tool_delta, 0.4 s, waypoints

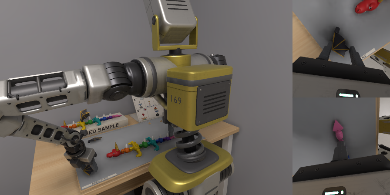R 123 472 867, 0 100 0, 41 0 -91, 0. L -268 478 609, 11 92 38, 96 0 -28, 51. Base. Camera 516, -1 27 96, 100 4 0

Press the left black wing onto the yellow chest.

R531483452500499500500 L551503455504489493490 B500500500
